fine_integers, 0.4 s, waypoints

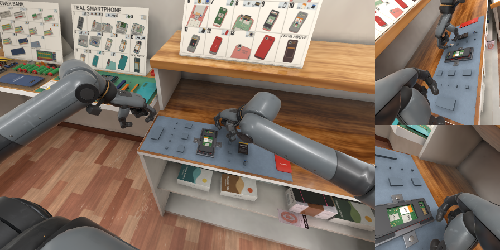R 573 66 33, -1 0 -100, 72 70 0, 19, tips 17 21 107, 26 71 109, 6 44 75, -13 40 67. L 431 341 109, 0 0 -100, -81 59 1, 25, tips 17 -18 108, 27 -75 109, 6 -44 75, -13 -40 67. Base. Camera 125 32 506, 65 27 -71, 39 -92 0
57266,6619,3280,-12181,-28865,-15,1928,1741,2145,10731,2615,7075,10875,560,4373,7481,-1309,4002,6658,43124,34064,10875,14269,-27973,-82,2457,1698,-1812,10765,2650,-7464,10933,560,-4375,7481,-1309,-4006,6667,0,0,0

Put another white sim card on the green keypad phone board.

59942,3460,2724,-19189,-24782,-15,2024,1743,2183,10753,2666,7070,10891,560,4375,7492,-1315,4005,6607,43152,34020,10881,14424,-27982,-9,2460,1697,-1796,10764,2619,-7472,10927,560,-4383,7439,-1327,-4005,6625,-1,-1,9
